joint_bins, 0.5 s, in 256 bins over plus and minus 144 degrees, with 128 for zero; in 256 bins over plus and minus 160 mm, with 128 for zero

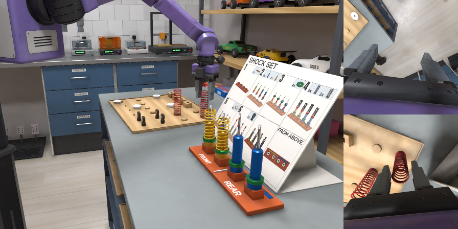R joints 110 3 -43 83 72 -58 140, 484 -510 917, 0 0 -100, -17 -99 0, 45. L joints 155 13 23 102 -4 -72 49, 490 166 1153, 0 0 -100, 0 100 0, 94. Torso joints 836. Base. Camera -593 -950 1220, 83 45 -31, 48 -88 0

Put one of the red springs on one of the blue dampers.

128 128 128 128 128 128 128 0 128 128 128 128 128 128 128 255 128 128 128 128
